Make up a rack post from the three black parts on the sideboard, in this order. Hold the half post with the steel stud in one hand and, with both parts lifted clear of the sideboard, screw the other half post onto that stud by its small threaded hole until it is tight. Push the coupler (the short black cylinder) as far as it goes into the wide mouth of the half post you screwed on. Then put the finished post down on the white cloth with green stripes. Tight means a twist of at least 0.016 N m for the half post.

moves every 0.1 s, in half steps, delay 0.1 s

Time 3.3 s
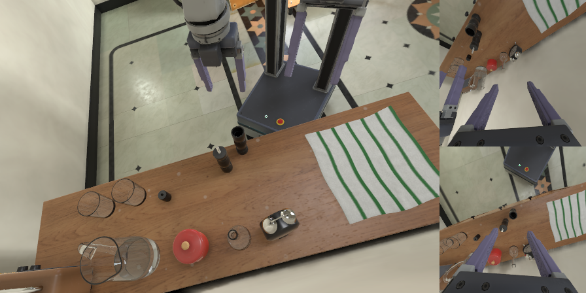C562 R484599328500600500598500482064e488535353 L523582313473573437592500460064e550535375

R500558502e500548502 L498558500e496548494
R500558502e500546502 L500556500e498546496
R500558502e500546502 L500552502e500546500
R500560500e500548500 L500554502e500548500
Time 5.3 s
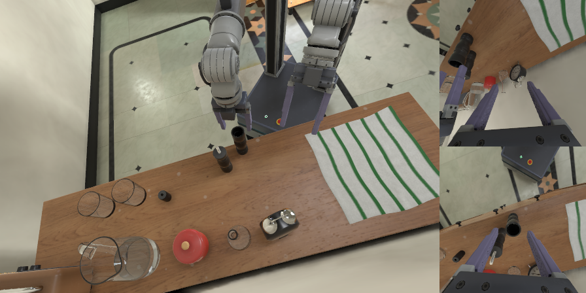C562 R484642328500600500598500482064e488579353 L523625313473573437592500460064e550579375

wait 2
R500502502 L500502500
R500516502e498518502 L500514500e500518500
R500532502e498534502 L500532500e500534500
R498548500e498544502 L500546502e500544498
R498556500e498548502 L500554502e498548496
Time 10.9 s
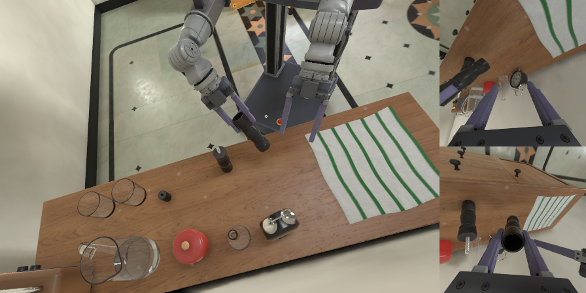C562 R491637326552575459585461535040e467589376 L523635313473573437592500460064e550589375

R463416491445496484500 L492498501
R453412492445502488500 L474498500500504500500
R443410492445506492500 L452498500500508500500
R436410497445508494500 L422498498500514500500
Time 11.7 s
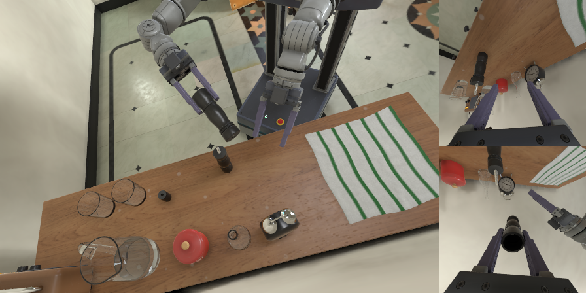C562 R470604324555522419584486553040e449589396 L502635312466573441587500451064e536589371

R433436511466516503500 L383498497500518502500
R449454510476512502500 L391498496500516502500
R466470507484508501500 L406498497500514500500
R484484503 L432498497500510500500
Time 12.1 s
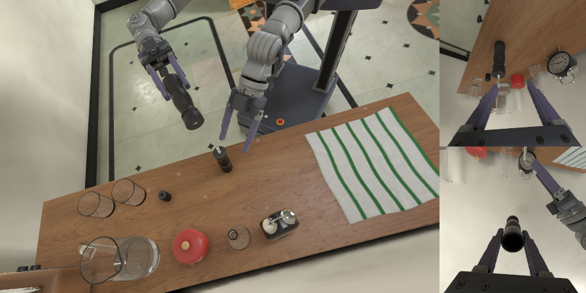C562 R456592326545503411589499545040e443589402 L479635311460573445580500441064e519589365

L456498499
L480496500
L494496500
hold
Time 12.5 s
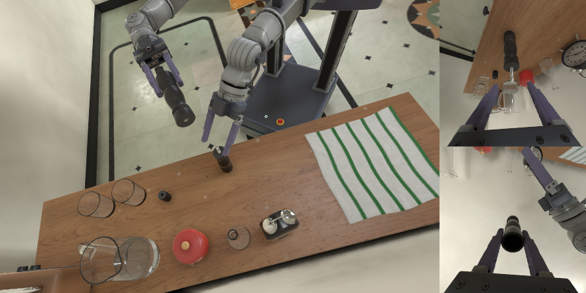C562 R454590326544500410590500544040e442589403 L469636311457573447578500437064e511589363

hold
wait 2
R504498500 L504498500
hold
hold
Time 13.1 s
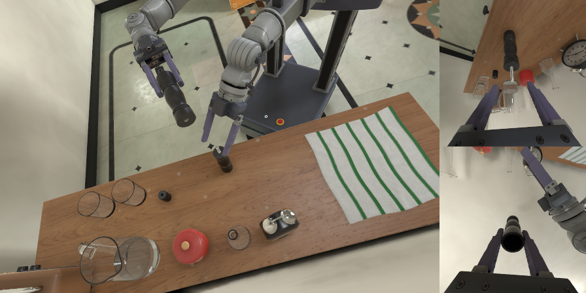C562 R454590326544500410590500544040e442589403 L469635310457573447578500437064e511589363

hold
R502498500
R502506500e502510500 L500508500e502510500
R502522500e502526500 L500524500e502526500
R500542502e502540502 L500542500e500540498
R500554502e500548502 L502554500e500548496
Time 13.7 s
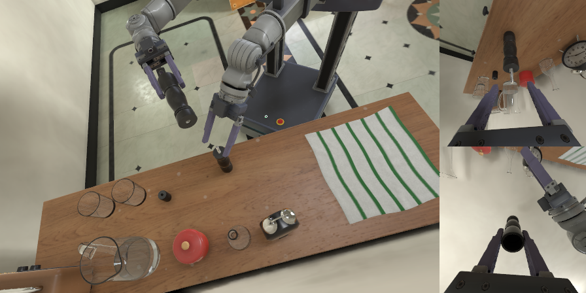C562 R455591326544500410590500544040e442591402 L469637310457573447578500437064e511591363

R500558502e500548502 L502558500e498548496
R500554500e502548500 L500556502498502502500e498548496
R500546500e502548500 L500548502e502548502
R500530500e502542500 L500532502496500502500e504542506
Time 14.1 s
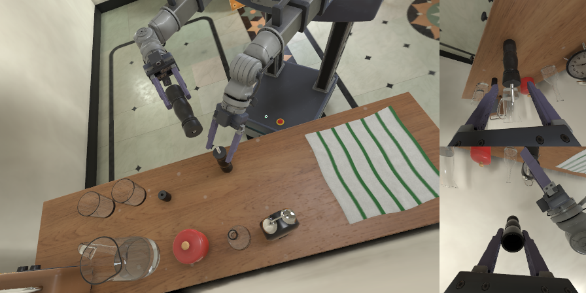C562 R455601326544502410590500544040e442601403 L469647310458574448578500437064e511601362

hold
hold
hold
hold
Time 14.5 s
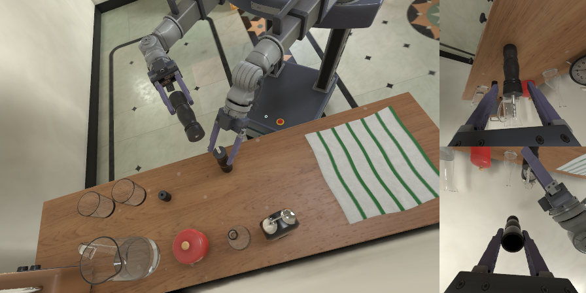C562 R454607326544500410590500544040e442607402 L469653310457573447578500437064e512607363

hold
L502498500500500500460
L502498500500500500460
L500498500500500500460
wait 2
L502498500500500500460
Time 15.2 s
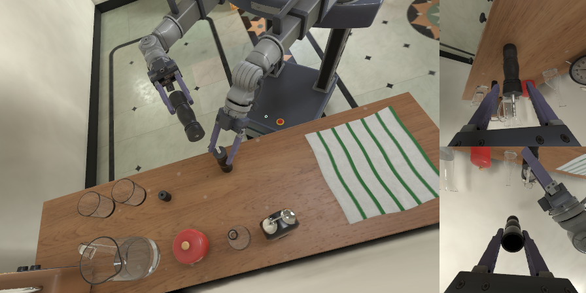C562 R455607326544500410590500544040e442607402 L469652310457573447577500437055e512607363

L502498500500500500460
L502498500500500500490
L500498502500500500490
L500498502500500500490
hold
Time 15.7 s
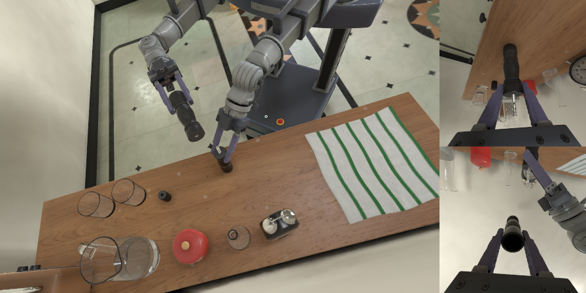C562 R454607326544500410590500544040e442607402 L469652310457573447577500437040e512607363

hold
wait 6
L502492504496500504500
L505484508492500507500
L511470513485500511500
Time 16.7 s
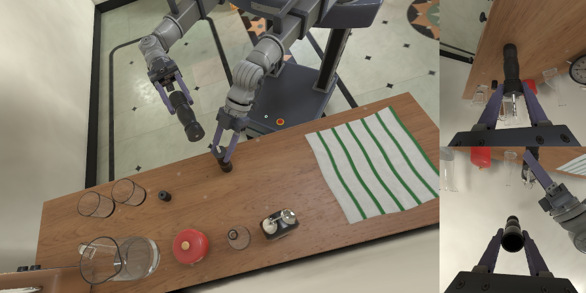C562 R454607326544500410590500544040e442607402 L469652311456572446577500437040e512607363

L517458517479500514500
L527454508473502508500
L534454493466502497500
L538458475461502483500
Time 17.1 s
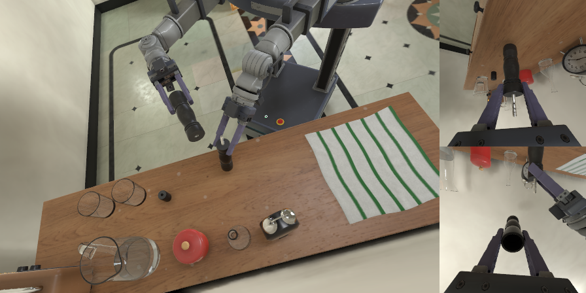C562 R455607326544500410590500544040e442607402 L472645313452562438577497437040e518607371

L539462463458502471500
L539460455455502463500
L537456455455502459500
L531452460455504459500
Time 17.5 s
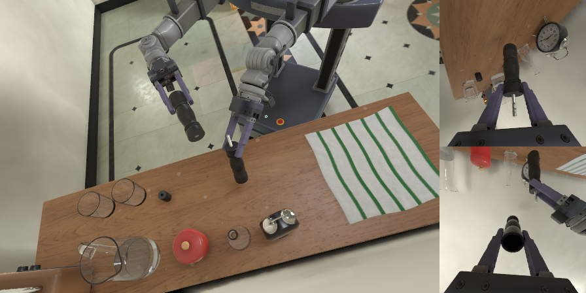C562 R455607326544500410590500544040e442607402 L481637305461548421571461441040e521607374

L527446464455504459500
L524444468457506459500
L518442473457506459500
L512440477457506457500
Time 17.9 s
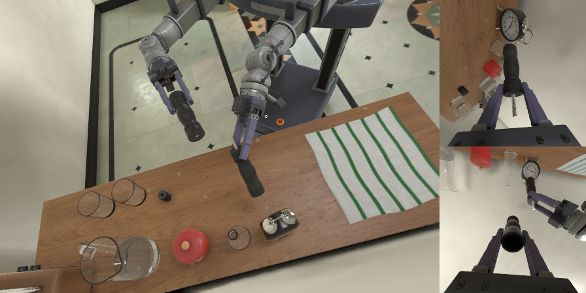C562 R455607326544500410590500544040e442607402 L486627298470532410553427456040e521607374

L505438482457508457500
L498438480459508457500
R502498502 L492442473461508457500
R506498500 L483446461463506459500
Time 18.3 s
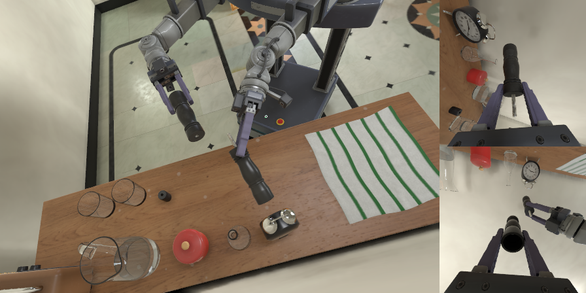C562 R455607326544500410590500544040e442607402 L486615293472514405525406479040e520607373

R512498499 L477452456467504462500
R528498494 L479464461476502474500
R543498491 L486476473485502483500
R549496484 L495488486491502491500
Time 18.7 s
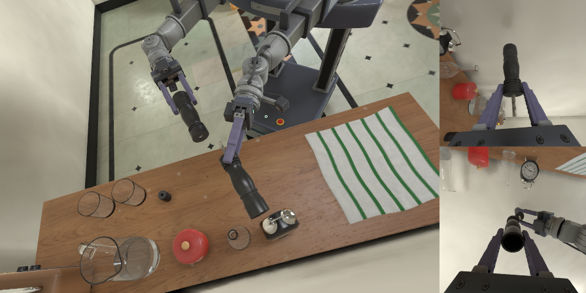C562 R458607325544500410590500544040e444607402 L482608285471501404502400498040e516607366

R543496483 L500494496
R531498484
R517498491
R506498496
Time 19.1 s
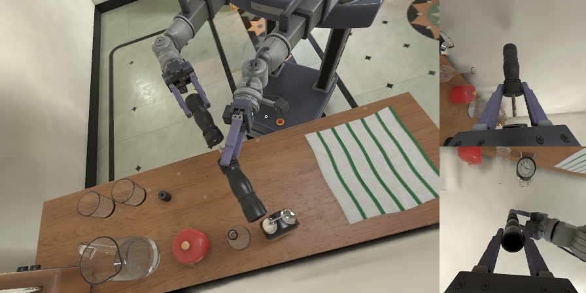C562 R466607322544500410590500544040e451607400 L482607284470500405499400500040e516607364

hold
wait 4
R498496502
hold
hold
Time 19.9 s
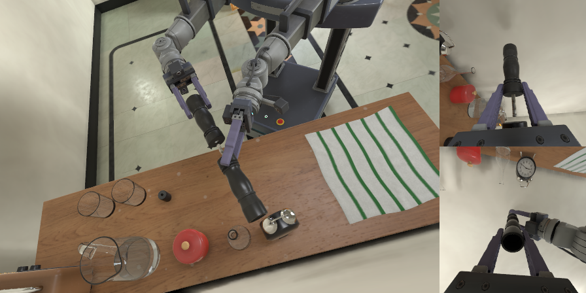C562 R466607322544500410590500544040e452607399 L482607284470500405499400500040e516607364

hold
R502498498 L500498500500498500500
R502498494
R503498492 L502498502
R503498490
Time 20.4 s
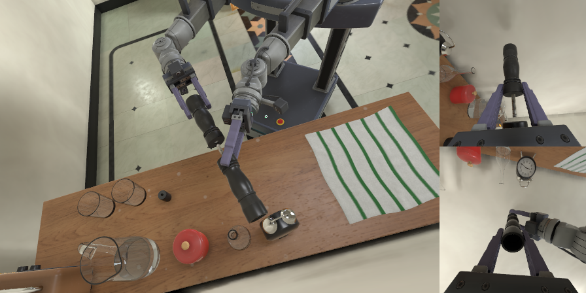C562 R466607321544500410590500544040e452607399 L482607284471500404499400500040e515607364

R505496490
R505496492
R506498494
R504498494503502492500
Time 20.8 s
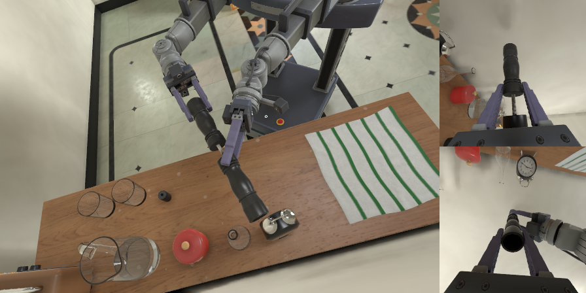C562 R467607319544500410590500544040e452607397 L482607284471500404499400500040e515607364

R504498496521502454500
R502498496542502415500
R502498496554502390500
R502498496557502383500
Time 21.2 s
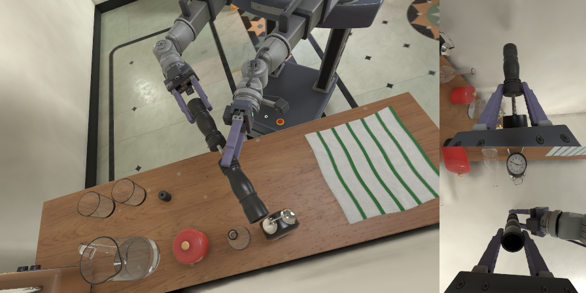C562 R467607319544500410585469542040e452607396 L482607284471500404499400500040e516607363

R502498498557502383500
R502498498557502383500
R502498498557502381500
R502498498557502381500
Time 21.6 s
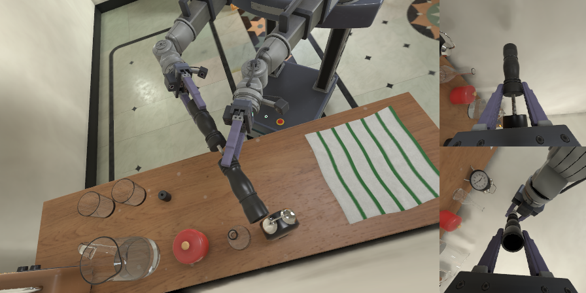C562 R467607319544500410532407516040e452607396 L482607284471500404499400500040e516607363

R502498498557502381500
R502498498557500381500
R502498498557500383500
R502496498555502383500 L498498504
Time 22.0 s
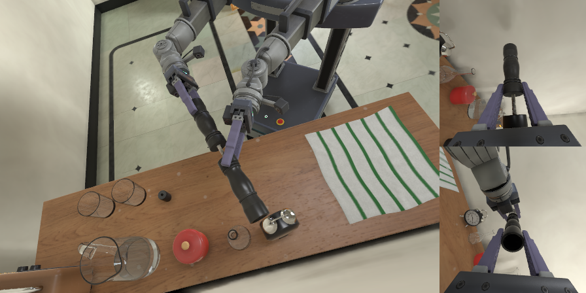C562 R467607319544500410454414477040e452607396 L482607284471500404499400500040e516607364

R502496498557502381500 L498498504500500500500
R502496498557502381500
R502496498555502383500
R502496498557502381500
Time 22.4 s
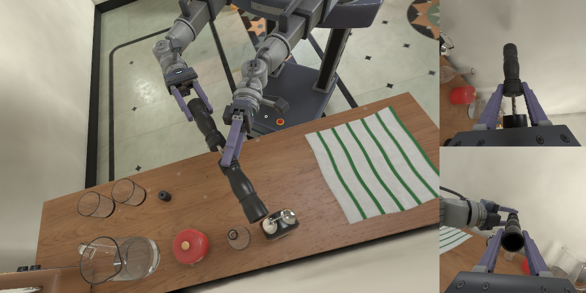C562 R467607319545500410411486456040e452607396 L482607284471500404499400500040e516607363

R502496498557502381500
R502496498557502381500
R500496498557502381500
R500498500554502390500
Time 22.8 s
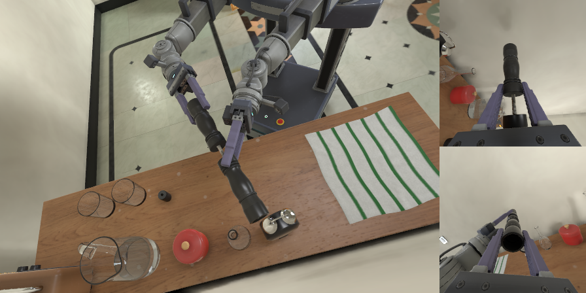C562 R467607319545500411435569468040e452607396 L482607284471501404499400500040e515607364

R500498502536502425500
R498498506
hold
R498498504500500498500
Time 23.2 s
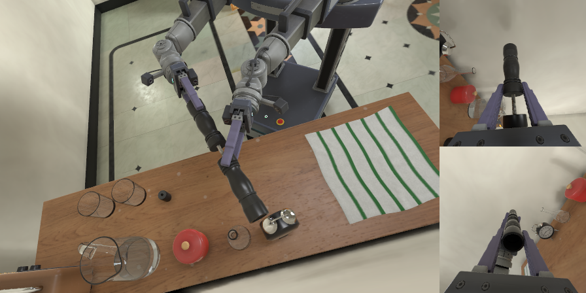C562 R467607319544500410480597490040e452607397 L482607284471501404499400499040e515607364

hold
hold
R500498502500502500510
R500498502500502500508
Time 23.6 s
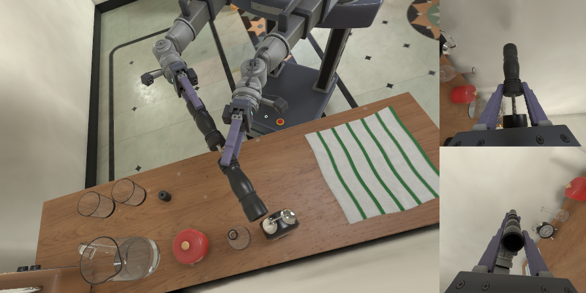C562 R467607319544500410480598491040e452607397 L482607284471501404499400499040e515607364

hold
hold
R500498502
hold
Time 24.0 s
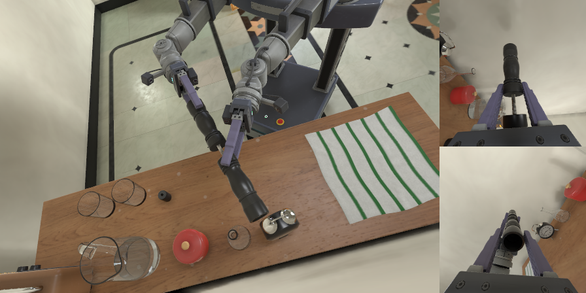C562 R466607319544500410480598491048e452607397 L482607284471500404499400500040e515607364

R500498502495500508500
R500498502477500546500
R500498502458500585500
R502498500446500610500
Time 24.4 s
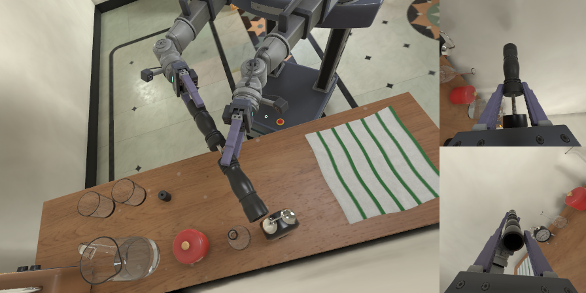C562 R466607319544500410461590481048e452607397 L482607284471500404499400500040e515607364

R502498500445500615500
R500498500443498617500
R500498502443498619500
R500498502443500615500
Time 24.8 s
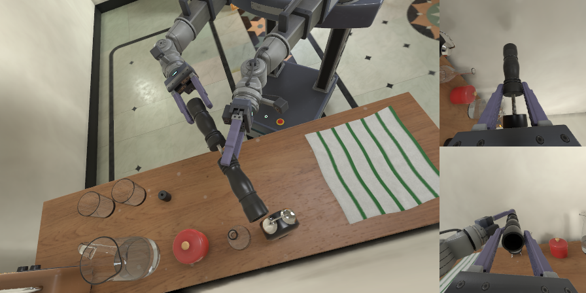C562 R466607319544500410413524457048e452607397 L482607284471500404499400500040e515607364

R502498502443500615500
R502498500443500615500
R500498500443500617500
R500498500443500617500
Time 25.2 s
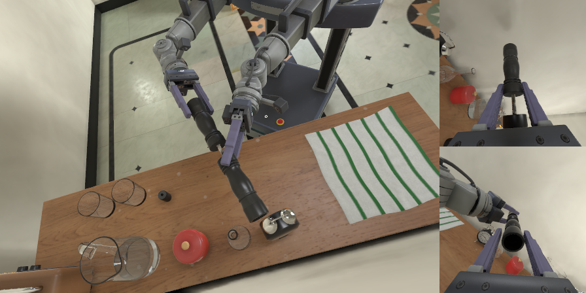C562 R467607319544500410423448462048e452607397 L482607284471500404499400500040e515607364

R500498502443500617500
R500498502443500617500
R500498502445500615500
R500498500443500617500
